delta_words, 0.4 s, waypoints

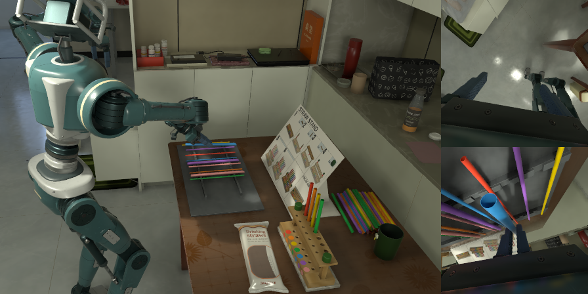R -9 932 1558, 75 65 14, -10 -10 99, 10. L -518 670 1821, 0 100 0, 66 0 -75, 110. Base. Camera 1766, 2 52 85, 100 -4 0

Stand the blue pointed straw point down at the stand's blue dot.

R right 39 up 76 near 79 tipaway 26 cw 27 tipleft 5 close 2 B500500500
